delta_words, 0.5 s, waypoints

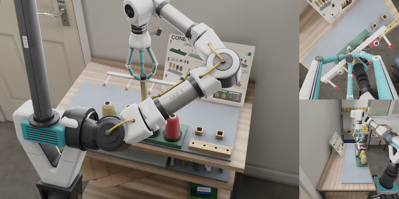R -59 834 1050, 0 100 0, 2 0 -100, 25, tips 0 -19 198, 20 6 199, -13 12 199. Base. Camera 1103, -3 68 74, 100 4 0

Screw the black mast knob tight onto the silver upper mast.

R left 4 up 47 near 17 tipaway 0 open 47t500476501i517515500m476509501 B500500500
